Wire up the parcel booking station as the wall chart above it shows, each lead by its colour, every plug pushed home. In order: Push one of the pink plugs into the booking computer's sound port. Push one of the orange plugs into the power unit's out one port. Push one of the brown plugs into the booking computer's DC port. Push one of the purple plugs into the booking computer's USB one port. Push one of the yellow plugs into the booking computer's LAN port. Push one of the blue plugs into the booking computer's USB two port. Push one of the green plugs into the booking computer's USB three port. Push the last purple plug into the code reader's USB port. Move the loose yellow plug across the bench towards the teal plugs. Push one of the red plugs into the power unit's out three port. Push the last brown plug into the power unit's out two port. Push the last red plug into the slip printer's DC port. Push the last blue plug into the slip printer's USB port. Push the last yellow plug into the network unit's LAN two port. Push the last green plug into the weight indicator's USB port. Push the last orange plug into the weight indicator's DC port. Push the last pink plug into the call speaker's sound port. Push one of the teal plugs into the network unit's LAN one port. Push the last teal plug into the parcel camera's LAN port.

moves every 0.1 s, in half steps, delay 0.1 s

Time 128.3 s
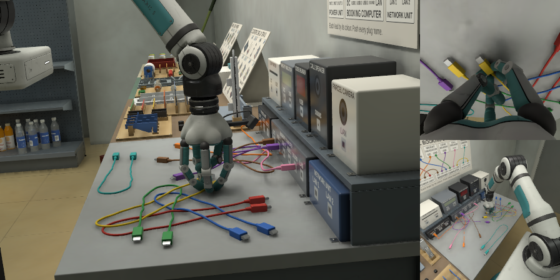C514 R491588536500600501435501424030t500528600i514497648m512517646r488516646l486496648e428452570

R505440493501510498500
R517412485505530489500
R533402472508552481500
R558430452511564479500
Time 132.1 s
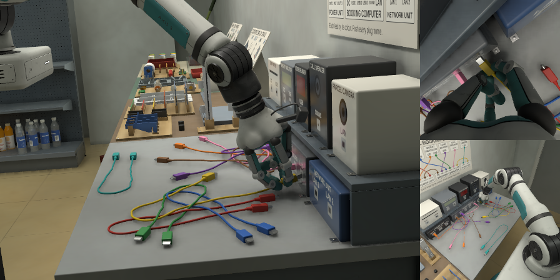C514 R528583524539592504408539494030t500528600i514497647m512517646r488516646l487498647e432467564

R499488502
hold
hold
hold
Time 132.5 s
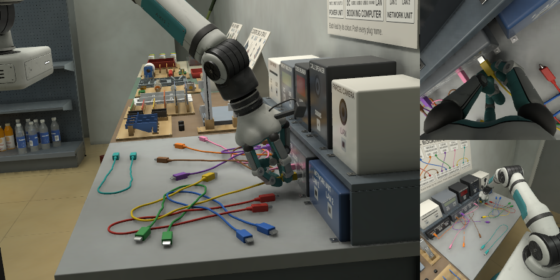C514 R529582525540592504409540493030t500528600i514497647m512517646r488516646l487498647e431466565

hold
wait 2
Ri496498499m497496500r502497500l504496498
Ri494497498l505495497
Ri492497498m498497500l507493497
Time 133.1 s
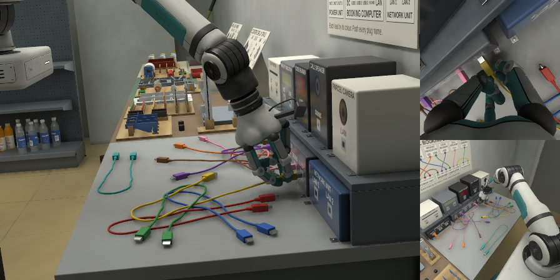C514 R529582525540591504409540493027t500528600i514497647m511514647r489515647l486497647e431466565

Ri490496497l510493496
Ri489496496m499499500l512495495
Ri488497495l512496496
hold
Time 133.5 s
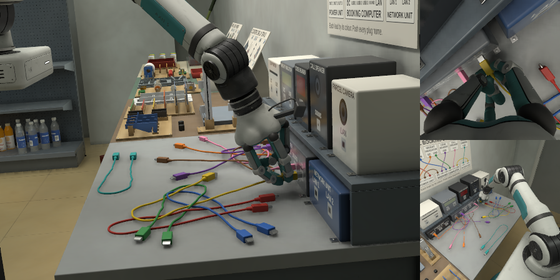C514 R528582524540592504409540493025t500528600i513495648m510513647r490514646l486494648e431466565

hold
hold
R506496502499500497500
R510496502498498495500
R514496502
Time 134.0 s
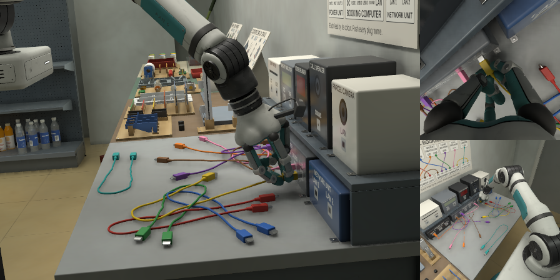C514 R529581525541591504409541493025t500528600i513495648m510513647r490514647l486494648e431466565

R514494502500500496500
R516492502501500492500
R518492503500500489500i497500498r501498500l504501498
R520490504500500489500i498499498m500497498r502496500l505500497
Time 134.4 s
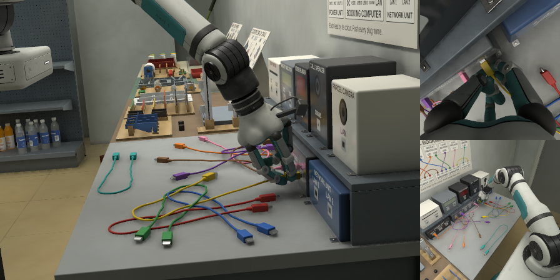C514 R531581525544590505411544492027t500528600i513497648m510515648r490515647l486496648e431466564

R520488504500500489500i498497498m499493497r502493499
R514492502499500491500i495496497m499490495r502489496l507497496
R513492501i492495496m498485494r501485494l509496496
Ri490496496m500484494r500484494l511495495
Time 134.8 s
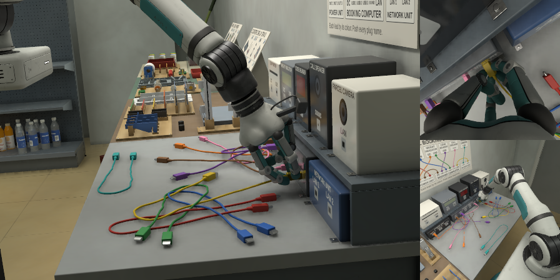C514 R532581525548588505413548492030t500528600i514495647m511518648r490518649l486497647e431466564

hold
Ri506499500m503505500r496506500l494499500
Rr498506500
Ri506500500m502506499r498506499l494500500
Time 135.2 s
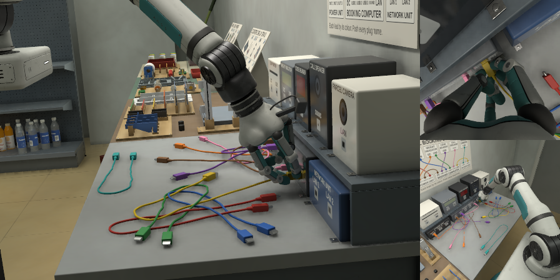C514 R533580525549587504413549492037t500528600i517493647m514520648r488524649l483495647e431466565

Ri506498500m502506499r495502499l494499500
Ri506497501m502506500r493497500
Ri506494501r494493501l497498501
hold
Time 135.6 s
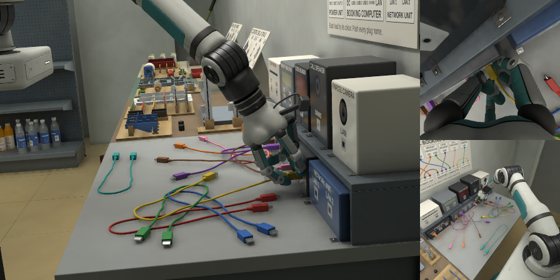C514 R534580525549587504413549492043t500528600i520495646m516526647r482523648l479495647e431466565

hold
hold
hold
hold
R479482498
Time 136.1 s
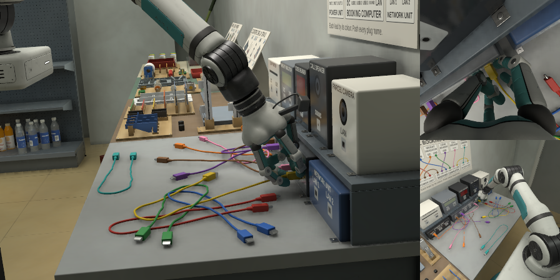C514 R534580525549587504413549492042t500528600i521494646m516527647r481519649l478495647e431466565

R460468497498496499500
R455458499489480500500i499501501m499495500r505503499l500499500
R464458503478460502500i499503500r504503498
R477470504477456504500m500497499r502503498l500500499
